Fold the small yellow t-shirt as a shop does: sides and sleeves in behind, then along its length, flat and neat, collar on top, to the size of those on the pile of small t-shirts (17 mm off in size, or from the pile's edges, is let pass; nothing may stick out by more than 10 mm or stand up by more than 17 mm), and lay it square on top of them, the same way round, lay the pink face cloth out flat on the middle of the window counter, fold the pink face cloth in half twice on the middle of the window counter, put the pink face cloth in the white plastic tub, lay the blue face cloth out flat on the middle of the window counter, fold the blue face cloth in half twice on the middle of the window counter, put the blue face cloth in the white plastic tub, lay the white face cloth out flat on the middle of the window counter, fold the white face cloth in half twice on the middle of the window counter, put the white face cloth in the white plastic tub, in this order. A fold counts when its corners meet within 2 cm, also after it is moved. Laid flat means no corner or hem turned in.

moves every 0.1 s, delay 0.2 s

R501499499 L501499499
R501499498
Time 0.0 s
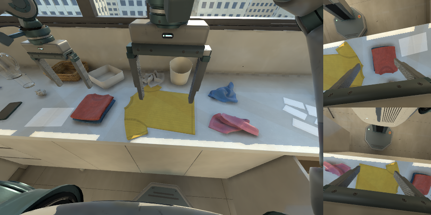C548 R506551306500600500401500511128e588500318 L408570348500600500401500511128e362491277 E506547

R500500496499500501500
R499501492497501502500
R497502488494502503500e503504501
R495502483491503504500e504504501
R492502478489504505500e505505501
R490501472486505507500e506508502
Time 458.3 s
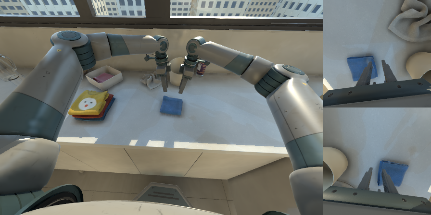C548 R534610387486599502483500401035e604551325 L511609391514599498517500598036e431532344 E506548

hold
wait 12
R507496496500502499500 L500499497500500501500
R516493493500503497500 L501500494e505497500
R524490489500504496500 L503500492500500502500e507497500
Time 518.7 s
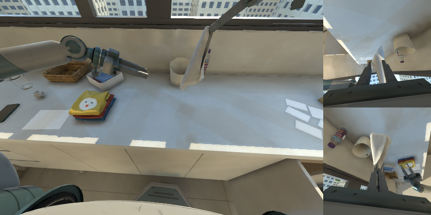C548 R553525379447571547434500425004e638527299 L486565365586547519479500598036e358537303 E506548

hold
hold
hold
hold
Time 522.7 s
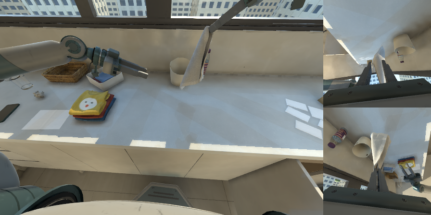C548 R553525379447571547434500425004e638527299 L486565365586547519479500598036e358537303 E506548

hold
hold
hold
hold
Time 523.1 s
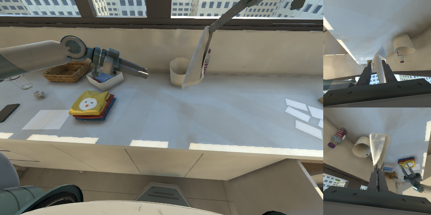C548 R553525379447571547434500425004e638527299 L486565365586547519479500598036e358537303 E506548

hold
hold
hold
hold
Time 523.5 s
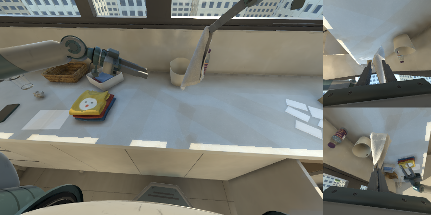C548 R553525379447571547434500425004e638527299 L486565365586547519479500598036e358537303 E506548

hold
hold
hold
hold
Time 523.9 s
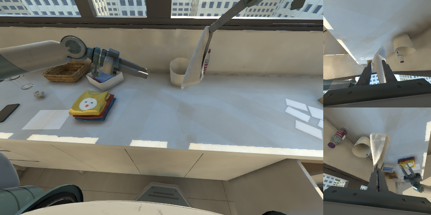C548 R553525379447571547434500425004e638527299 L486565365586547519479500598036e358537303 E506548

hold
hold
hold
hold
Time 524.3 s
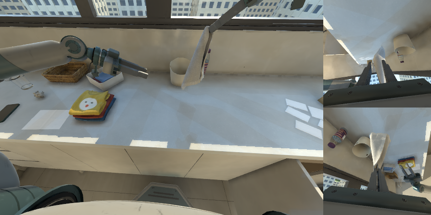C548 R553525379447571547434500425004e638527299 L486565365586547519479500598036e358537303 E506548

hold
hold
hold
hold
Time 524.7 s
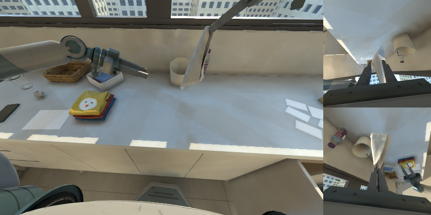C548 R553525379447571547434500425004e638527299 L486565365586547519479500598036e358537303 E506548

hold
hold
hold
hold
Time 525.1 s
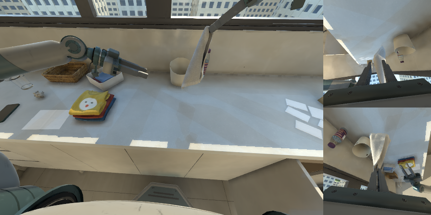C548 R553525379447571547434500425004e638527299 L486565365586547519479500598036e358537303 E506548

hold
hold
hold
hold
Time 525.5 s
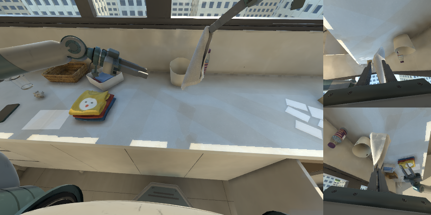C548 R553525379447571547434500425004e638527299 L486565365586547519479500598036e358537303 E506548

hold
hold
hold
hold
